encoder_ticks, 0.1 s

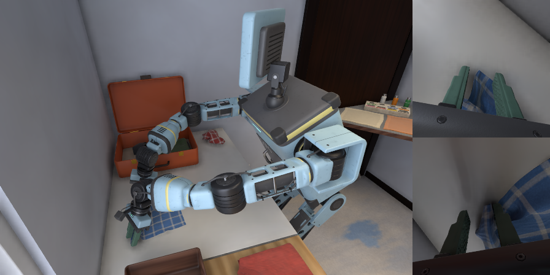R joints 118 11 -107 56 86 -64 -32, 693 -103 22, 28 -1 -96, -95 15 -27, 33. L joints 114 6 -102 45 71 -67 -109, 733 126 22, 38 17 -91, 42 -91 1, 34. Torso joints 369. Base. Camera 583 745 773, -20 -84 -50, -97 26 -3
3390,2175,831,2689,3021,1322,1680,33,3344,2114,887,2555,2861,1285,810,34,369,0,0,2048

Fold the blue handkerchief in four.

3389,2175,831,2690,3021,1323,1681,40,3344,2112,887,2554,2861,1285,810,34,369,0,0,2048
